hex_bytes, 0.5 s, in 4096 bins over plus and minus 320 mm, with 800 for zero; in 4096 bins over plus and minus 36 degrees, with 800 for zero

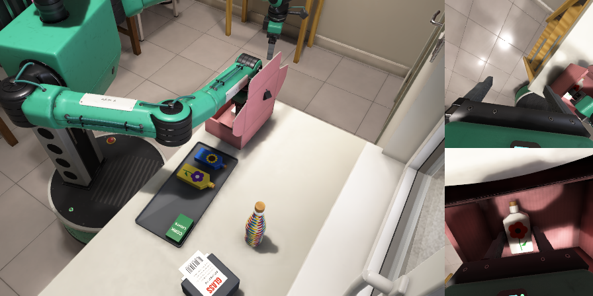R 95 899 885, 0 100 0, -58 0 -81, 60. L 203 766 1099, -1 100 0, -23 -1 -97, 110. Base. Camera 1651, 1 78 62, 100 -2 0

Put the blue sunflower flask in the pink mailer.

802805717800800800755800800800800800800000800800800
